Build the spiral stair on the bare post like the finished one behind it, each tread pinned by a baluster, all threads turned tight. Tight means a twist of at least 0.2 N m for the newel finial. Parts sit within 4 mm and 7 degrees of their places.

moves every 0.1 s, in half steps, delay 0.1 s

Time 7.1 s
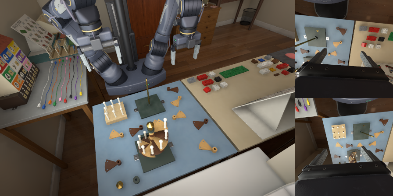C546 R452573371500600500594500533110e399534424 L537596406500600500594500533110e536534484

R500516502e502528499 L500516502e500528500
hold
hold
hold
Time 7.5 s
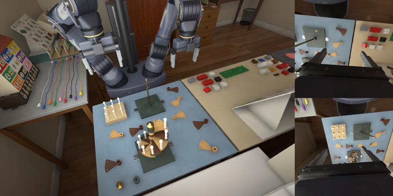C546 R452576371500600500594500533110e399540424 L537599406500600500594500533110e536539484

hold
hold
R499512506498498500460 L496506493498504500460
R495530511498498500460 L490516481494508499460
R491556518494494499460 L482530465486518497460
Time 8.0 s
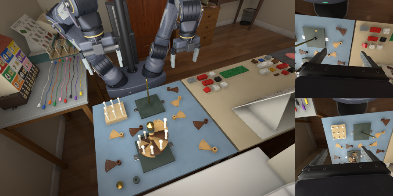C546 R452577371500600500594500533110e399540424 L537599405500600500595500532110e536539484

R490578524493492496460 L476540449483524496460
R488594530491490496460 L470548437479530495460
R488600530491492496460 L467550432477530494460
R488604532491490496466 L465552432476532498472
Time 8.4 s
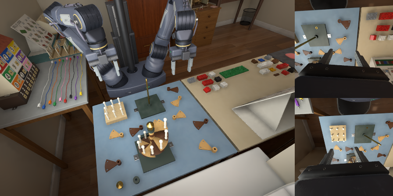C546 R450591375502600495593500538060e392539432 L532607396502599489598500517064e536539480

R488602532491490496500 L465550432476532498500
R488600530491490496500 L467550432475532500500
R488602530491490496500 L464552429475532502500
R491588527493490496500 L465550432476530504500
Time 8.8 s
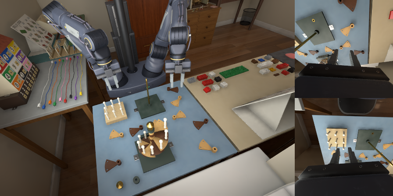C546 R448613381505599489590500544026e387539439 L525618381499596473600500494036e537541472

R492572523493492496500 L463550433476530504500
R497550514 L463550433476532504500
R498534508 L463550431476532506500
R500516502 L463550431477532509500
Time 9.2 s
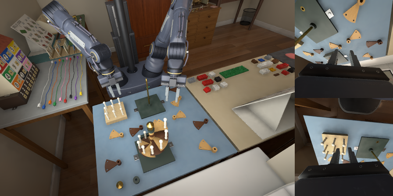C546 R446629386508598484587500549026e386539440 L517629367488591459596500473036e539544461

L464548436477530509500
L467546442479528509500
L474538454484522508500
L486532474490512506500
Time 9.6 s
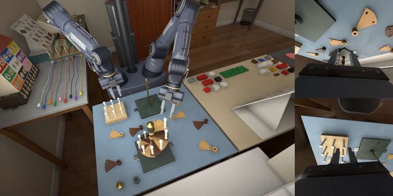C546 R446631386508598485587500549026e387539440 L510639354473583450588500453036e545552449

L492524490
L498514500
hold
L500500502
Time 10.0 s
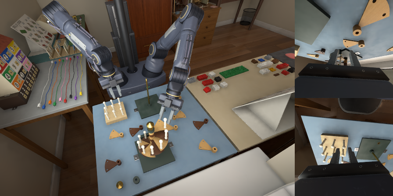C546 R446631386508598485587500549026e387539440 L508644350468580449585500448036e548557444

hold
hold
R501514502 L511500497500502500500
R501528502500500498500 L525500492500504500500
